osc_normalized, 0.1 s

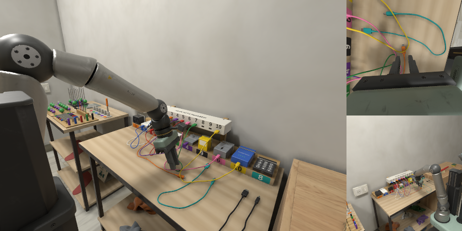R -63 -431 53, -34 -8 -94, -24 97 0, 22. Base. Camera -393 -30 423, 62 -72 -31, -76 -65 2

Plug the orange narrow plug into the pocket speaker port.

[0.068, 0.012, 0.004, 0.019, -0.080, -0.028, 0.60, 0.000, 0.000, 0.000]
